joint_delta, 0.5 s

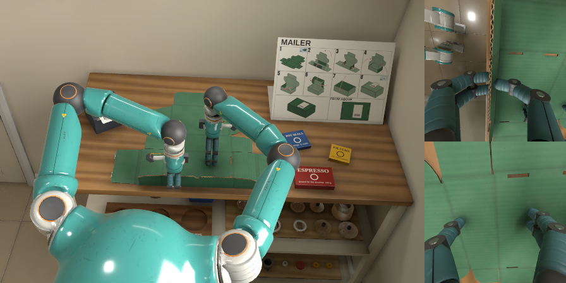R joints 120 44 -74 75 -87 92 46, 599 -63 18, -1 1 -100, -98 -21 0, 108, tips 0 -63 146, 12 63 147, -12 62 147. L joints 138 49 -88 117 -78 80 109, 414 13 48, 7 2 -100, 97 22 7, 4, tips 0 7 130, 12 -15 131, -12 -13 131. Torso joints 299. Base. Camera -461 -253 1234, 66 12 -74, 22 -97 4

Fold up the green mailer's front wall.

R489503495511490484506502t500497499i500497501m500501500 L500499500497501500498496t500486489i500515492m500515492
